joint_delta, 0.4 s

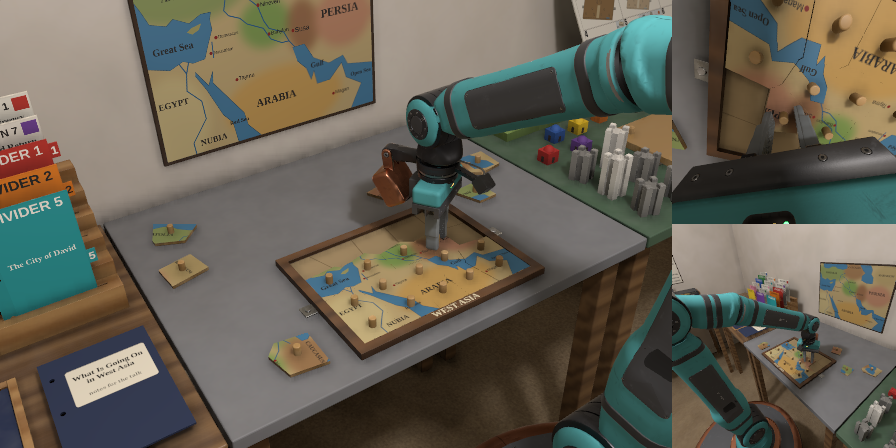R joints -26 -15 133 0 62 -30, 419 179 25, 0 0 -100, -83 55 0, 29. Camera -534 419 702, 83 -6 -55, -11 -99 -6

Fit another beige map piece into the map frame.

R507509459500532493499
